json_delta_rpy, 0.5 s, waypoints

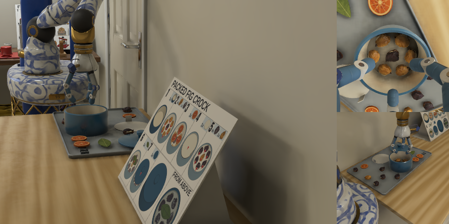R 552 99 920, 0 0 -100, -88 -47 0, 56, tips 0 -37 147, 30 18 147, -30 18 147. Base. Camera 2337 -142 1341, -93 27 -25, 28 96 1

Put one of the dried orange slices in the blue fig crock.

{"arm": {"position": {"x": 11.4, "y": -6.8, "z": 41.7}, "rotation": {"roll": -0.1, "pitch": 0.2, "yaw": 0.0}, "grip": 0.47, "thumb": {"thumb_x": 0.0, "thumb_y": -3.9, "thumb_z": -0.1}, "index": {"index_x": 4.9, "index_y": 2.8, "index_z": -0.2}, "middle": {"middle_x": -5.0, "middle_y": 3.0, "middle_z": -0.1}}, "base": {"forward": -0.1, "left": -0.1, "turn_left": 0.0}}
